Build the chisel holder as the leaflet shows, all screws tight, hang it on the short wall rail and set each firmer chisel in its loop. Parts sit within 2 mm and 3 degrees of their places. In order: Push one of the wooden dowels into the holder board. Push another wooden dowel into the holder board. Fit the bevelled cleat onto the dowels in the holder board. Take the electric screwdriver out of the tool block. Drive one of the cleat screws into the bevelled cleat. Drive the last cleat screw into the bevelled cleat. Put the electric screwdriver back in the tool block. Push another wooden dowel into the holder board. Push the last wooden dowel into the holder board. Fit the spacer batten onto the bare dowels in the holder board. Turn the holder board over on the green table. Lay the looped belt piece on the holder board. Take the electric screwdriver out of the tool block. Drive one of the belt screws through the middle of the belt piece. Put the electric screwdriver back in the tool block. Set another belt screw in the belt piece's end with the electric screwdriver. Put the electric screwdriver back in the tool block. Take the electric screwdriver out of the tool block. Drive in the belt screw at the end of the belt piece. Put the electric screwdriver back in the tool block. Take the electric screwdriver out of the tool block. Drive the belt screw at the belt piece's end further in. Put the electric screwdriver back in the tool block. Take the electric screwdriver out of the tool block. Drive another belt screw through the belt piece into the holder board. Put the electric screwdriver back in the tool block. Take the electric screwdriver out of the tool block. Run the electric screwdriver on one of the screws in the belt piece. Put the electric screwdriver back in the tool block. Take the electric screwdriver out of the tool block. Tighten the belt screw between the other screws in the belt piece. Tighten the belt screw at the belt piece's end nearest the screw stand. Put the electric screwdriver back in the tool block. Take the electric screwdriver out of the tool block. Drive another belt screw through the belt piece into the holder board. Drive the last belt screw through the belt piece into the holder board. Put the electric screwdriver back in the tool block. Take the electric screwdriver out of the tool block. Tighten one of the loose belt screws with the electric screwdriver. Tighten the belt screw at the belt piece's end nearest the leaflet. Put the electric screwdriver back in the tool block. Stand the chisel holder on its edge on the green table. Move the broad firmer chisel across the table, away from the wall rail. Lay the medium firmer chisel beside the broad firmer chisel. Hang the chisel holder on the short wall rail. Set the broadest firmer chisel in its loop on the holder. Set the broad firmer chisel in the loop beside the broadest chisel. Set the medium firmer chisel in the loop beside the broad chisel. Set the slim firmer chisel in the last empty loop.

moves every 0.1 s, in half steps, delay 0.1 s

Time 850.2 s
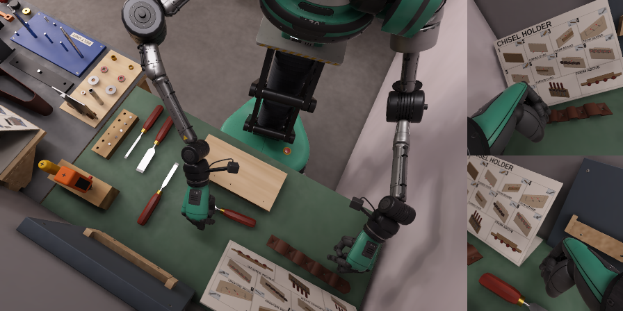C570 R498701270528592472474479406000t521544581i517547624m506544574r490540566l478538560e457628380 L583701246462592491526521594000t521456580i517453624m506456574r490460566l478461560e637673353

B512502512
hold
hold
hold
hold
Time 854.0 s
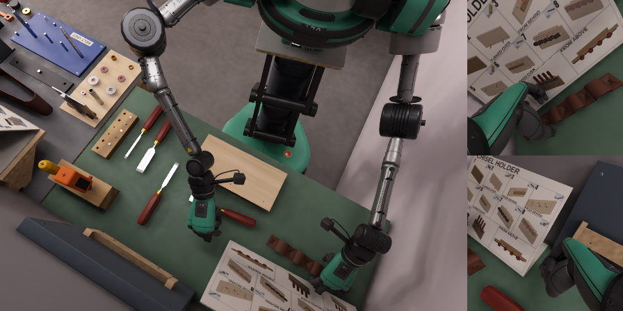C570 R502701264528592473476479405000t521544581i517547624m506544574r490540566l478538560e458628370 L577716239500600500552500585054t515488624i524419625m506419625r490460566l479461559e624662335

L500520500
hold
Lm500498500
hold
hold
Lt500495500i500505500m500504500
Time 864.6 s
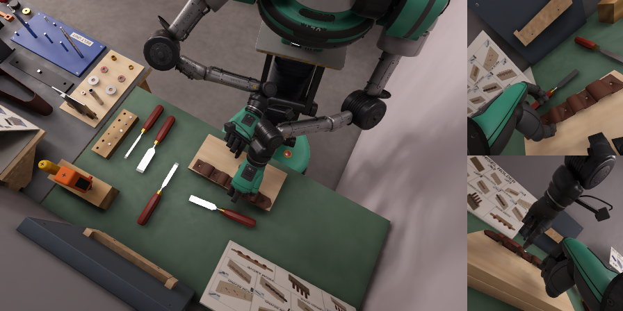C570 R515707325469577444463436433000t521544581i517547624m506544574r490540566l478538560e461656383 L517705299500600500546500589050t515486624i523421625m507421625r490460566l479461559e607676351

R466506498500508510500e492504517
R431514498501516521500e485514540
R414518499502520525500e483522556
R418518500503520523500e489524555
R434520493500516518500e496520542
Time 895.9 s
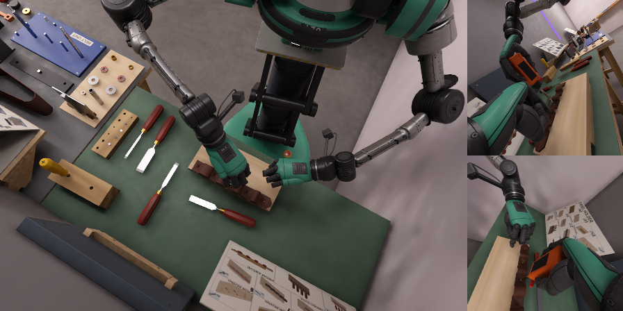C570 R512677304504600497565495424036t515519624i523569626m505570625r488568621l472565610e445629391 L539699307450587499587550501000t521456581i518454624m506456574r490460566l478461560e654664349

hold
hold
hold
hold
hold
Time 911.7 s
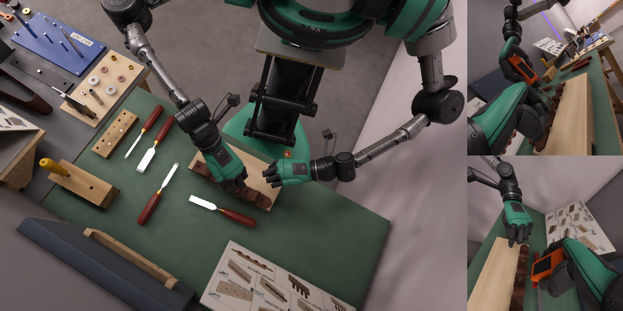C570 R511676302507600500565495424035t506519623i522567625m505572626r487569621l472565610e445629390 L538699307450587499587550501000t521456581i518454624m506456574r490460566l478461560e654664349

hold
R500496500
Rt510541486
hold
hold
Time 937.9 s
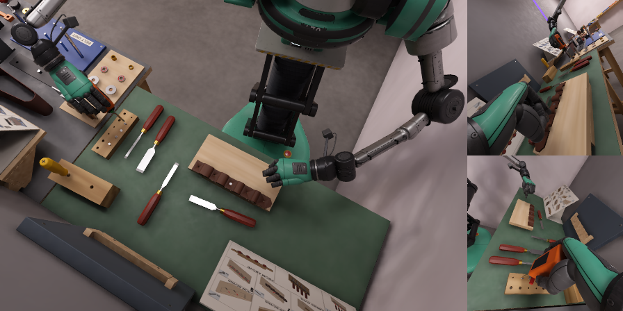C570 R413679356520598503564489424036t514523624i521573625m504573625r487569622l472571609e440617433 L538699307450587499587550501000t521456581i518454624m506456574r490460566l478461560e654664349

R461514491506500475500t503540484
R477508493504500484500
hold
hold
hold
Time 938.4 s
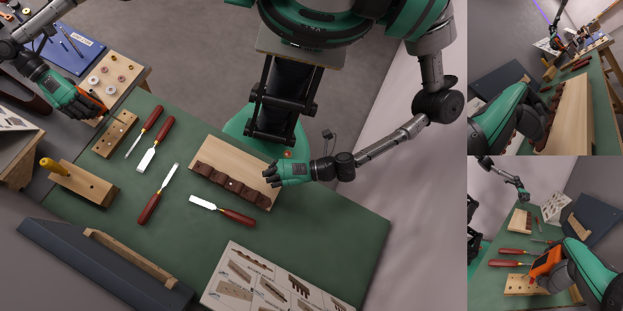C570 R407681354535594506562482424036t514523624i521573625m504573625r487569622l472571609e439623413 L538699307450587499587550501000t521456581i518454624m506456574r490460566l478461560e654664349

hold
hold
hold
R498498501
hold
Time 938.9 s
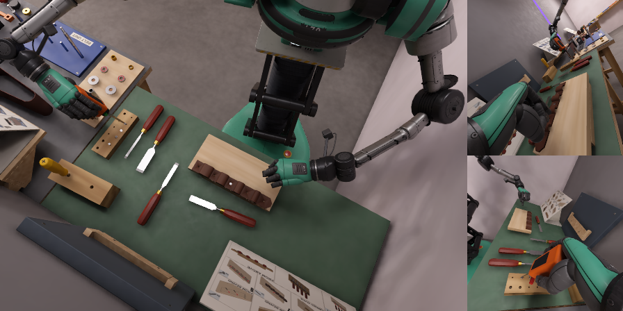C570 R407681354534594506562482424036t514523624i521573625m504573625r487569622l472571609e439623413 L538699307450587499587550501000t521456581i518454624m506456574r490460566l478461560e654664349

R498498501
hold
R500498500
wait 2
R502498500
R504500501
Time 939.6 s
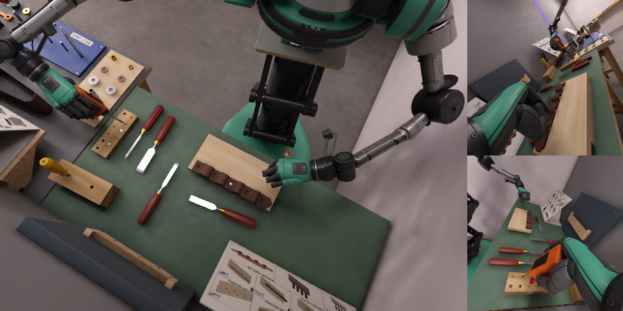C570 R407682354534594506562482424036t514523624i521573625m504573625r487569622l472571609e439623412 L538699307450587499587550501000t521456581i518454624m506456574r490460566l478461560e654664349

R504502501
R504502501
R504504501
R504506501
R502506500
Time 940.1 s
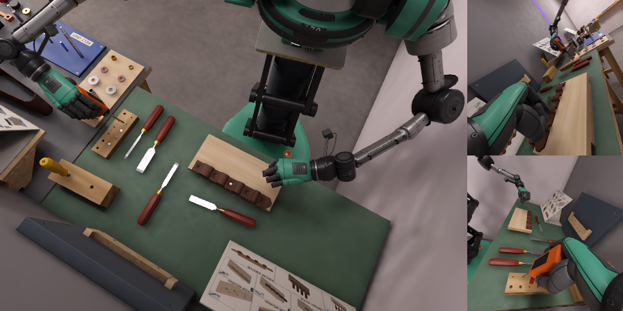C570 R407682354534594506562482424036t514523624i521573625m504573625r487569622l472571609e439623413 L539699307450587499587550501000t521456581i518454624m506456574r490460566l478461560e654664349

hold
hold
hold
hold
R500500500
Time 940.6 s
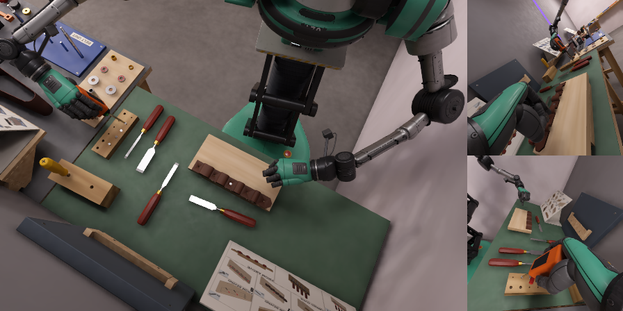C570 R407682354534594506562482424036t515523624i521573625m504573625r487569622l472571609e439623413 L539699307450587499587550501000t521456581i518454624m506456574r490460566l478461560e654664349

R498494500
R496488499
R496482499500500502500
R512478503497500512500
R532478505495500521500
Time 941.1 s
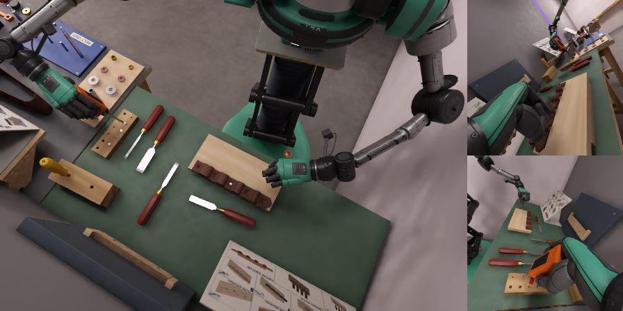C570 R407680354534594506562482424036t514523624i521573625m504573625r487569622l472571609e439623413 L538699307450587499587550501000t521456581i518454624m506456574r490460566l478461560e654664349

R543474508494500527500
R545474508493500529500
R545474508493500531500
R544476506493500529500
R528482504496500518500
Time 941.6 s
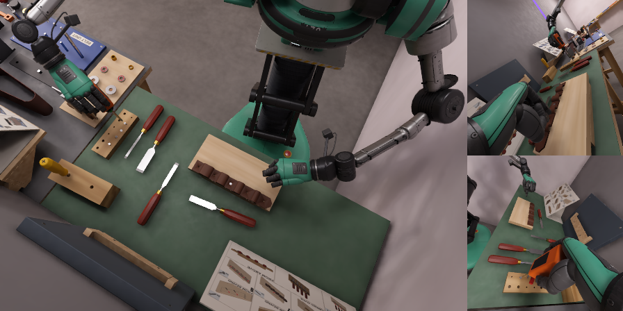C570 R416676356510599502565495424036t515523624i521573625m504573625r487569622l472571609e440616436 L539699307450587499587550501000t521456581i518454624m506456574r490460566l478461560e654664349

R512490503499500506500
hold
hold
hold
hold
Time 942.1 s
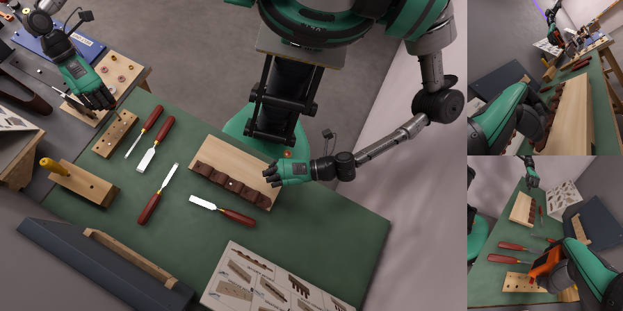C570 R419674356502600500565499424036t515523624i521573625m504573625r487569622l472571609e442614442 L538699307450587499587550501000t521456581i518454624m506456574r490460566l478461560e654664349

R481512495504500484500
R457526490507500469500
R446534485509500463500
R452532487510500467500t504540484r501496499
R471520491507500479500
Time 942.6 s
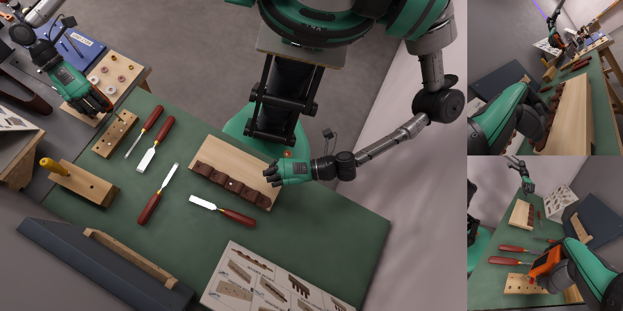C570 R412678355520598504564490424036t515523624i521573625m504573625r487569622l472571609e439618429 L539699307450587499587550501000t521456581i518454624m506456574r490460566l478461560e654664349

hold
R501496502
hold
hold
hold
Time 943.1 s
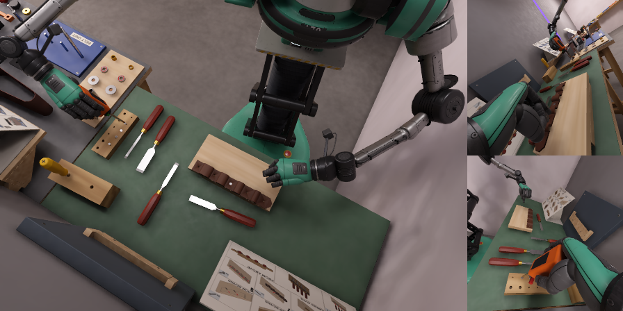C570 R409681354529595507563486424036t515523624i521573625m504573625r487569622l472571609e438621418 L539699307450587499587550501000t521456581i518454624m506456574r490460566l478461560e654664349

hold
hold
R498496500
R496498499
hold
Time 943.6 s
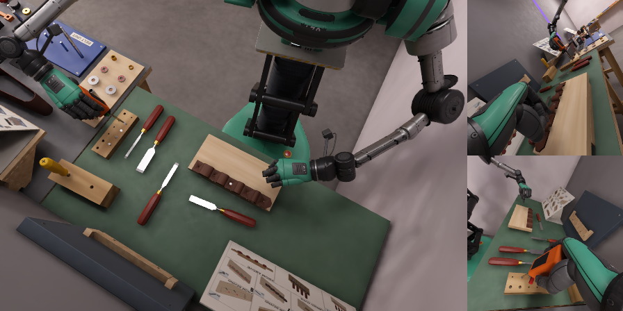C570 R409681354529595507563486424036t515523624i521573625m504573625r487569622l472571609e438621418 L538699307450587499587550501000t521456581i518454624m506456574r490460566l478461560e654664349

hold
hold
hold
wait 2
R502498500
R504500501
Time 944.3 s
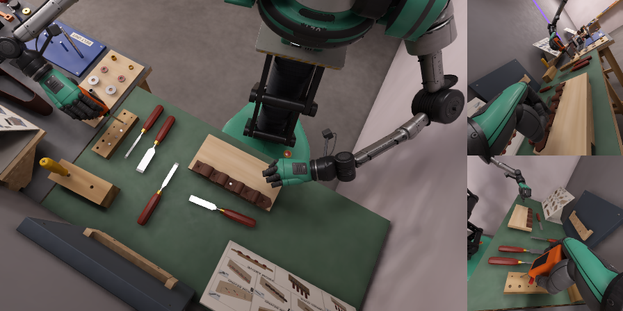C570 R408681354529595507563486424036t515523624i521573625m504573625r487569622l472571609e438622417 L538699307450587499587550501000t521456581i518454624m506456574r490460566l478461560e654664349

R504502501
R504502501
R502502500
R502502500
hold
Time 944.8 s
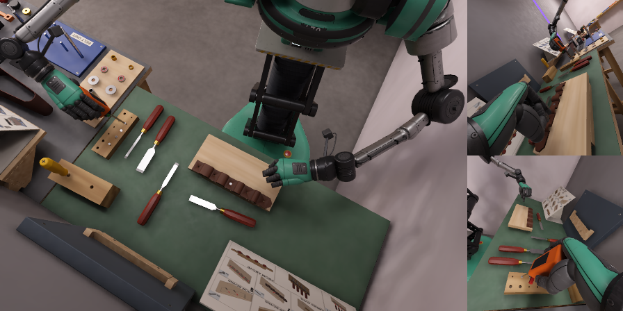C570 R409682354529595507563486424036t515523624i521573625m504573625r487569622l472571609e438622418 L539699307450587499587550501000t521456581i518454624m506456574r490460566l478461560e654664349

hold
hold
hold
R498494500
R498488500
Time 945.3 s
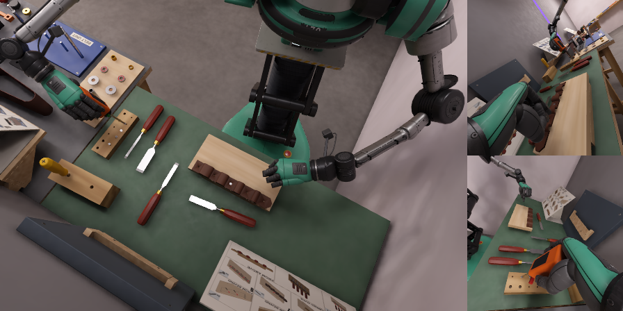C570 R409682354529595507563486424036t515523624i521573625m504573625r487569622l472571609e438622418 L539699307450587499587550501000t521456581i518454624m506456574r490460566l478461560e654664349

R497482497
R500480500500500502500
R518478504497500514500
R537474511492500525500t502540484m501482493r501495499
R550470516490500533500
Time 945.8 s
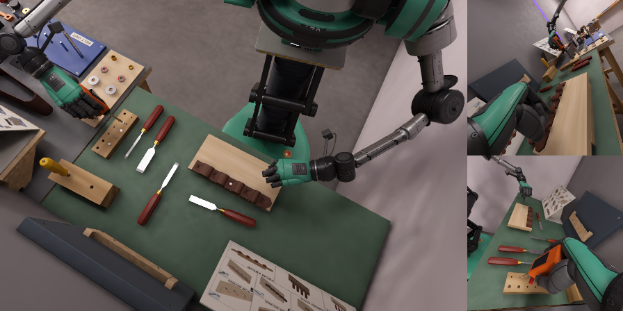C570 R410678354523597506564490424036t515523624i521573625m504573625r487569622l472571609e438620422 L538699307450587499587550501000t521456581i518454624m506456574r490460566l478461560e654664349

R556468517490500535500e520478607 L501498502
R542474512492500527500e518490574
R519486505
R504496499498500501500
hold
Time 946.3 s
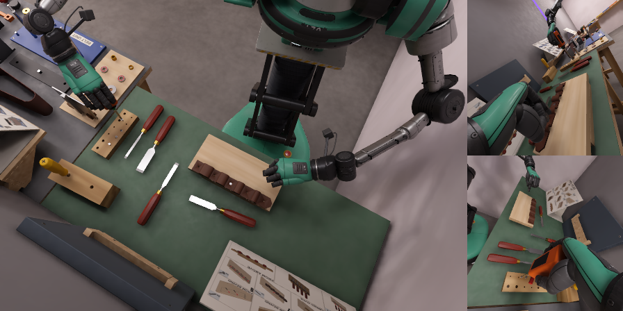C570 R419673356502600500565499424036t515522624i521573625m505573625r487569622l472571609e442615442 L539699307450587499587550501000t521456581i518454624m506456574r490460566l478461560e654664349

hold
hold
hold
hold
R538494478
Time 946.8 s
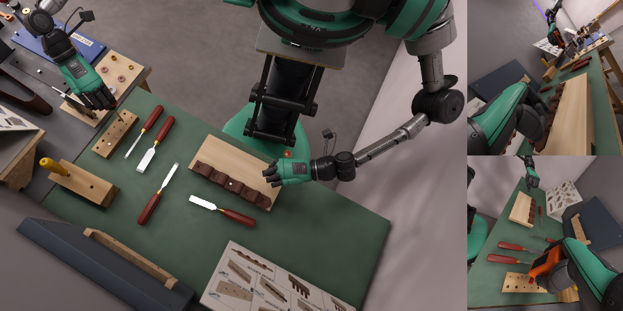C570 R419674356502600500565498424036t515522624i521573625m505573625r487569622l472571609e442615443 L538699307450587499587550501000t521456581i518454624m506456574r490460566l478461560e654664349

R576492454
R600488441
R602486441
R601486443
R599490445
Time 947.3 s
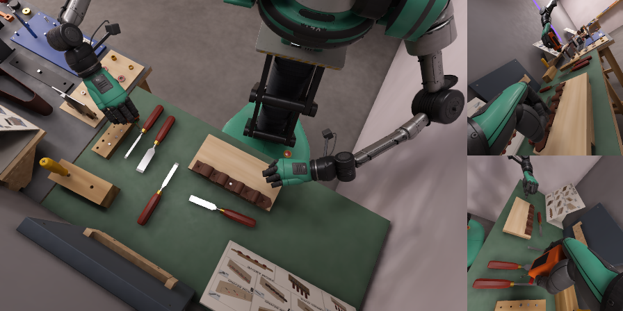C570 R439672344502600500565499424036t515522624i521573625m505573625r487569622l472571609e442615441 L539699307450587499587550501000t521456581i518454624m506456574r490460566l478461560e654664349

R599490443
R599488443
R599488443
R599488445
R599488447
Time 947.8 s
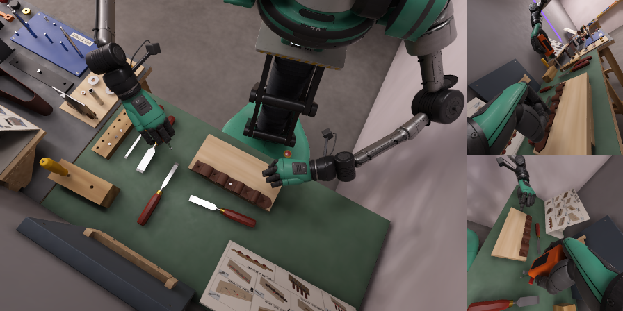C570 R465670329502600500565499424036t515522624i521573625m505573625r487569622l472571609e439617430 L538699307450587499587550501000t521456581i518454624m506456574r490460566l478461560e654664349

R594490448
R576506456e500504438
R552520469e502502455
R526516485
R509506498
